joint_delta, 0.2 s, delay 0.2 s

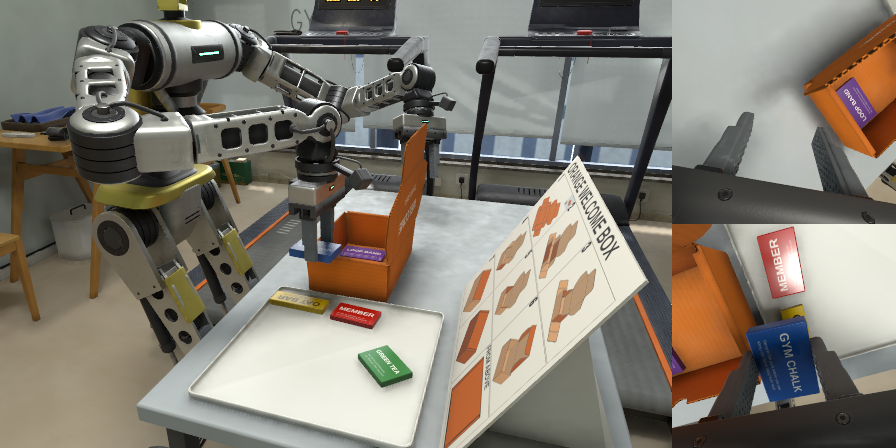R joints 64 51 -71 103 73 -92 55, 436 -234 873, 0 0 -100, -10 -99 0, 49. L joints 53 28 -42 83 67 -89 -12, 541 128 912, 15 -39 -91, -76 -63 15, 56. Torso joints 409. Base. Camera 706 -935 1219, -30 88 -38, 95 32 -1

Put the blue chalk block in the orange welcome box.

R522332476414468481532495 L500500500500500500499500 B500500500
